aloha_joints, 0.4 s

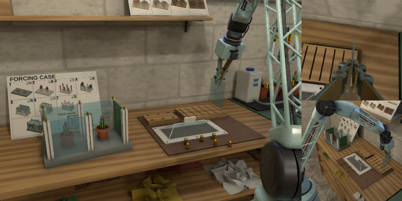R joints 65 26 99 14 37 -33, 436 -747 198, 26 -23 -94, -65 -76 0, 2. Torso joints 18. Camera 74 658 550, 47 -83 -32, -87 -49 1
[1.128, 0.460, 1.721, 0.236, 0.644, -0.582, 0.01, 0.018]

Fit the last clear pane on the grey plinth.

[1.023, 0.347, 1.784, 0.105, 0.665, -0.270, 0.00, 0.018]
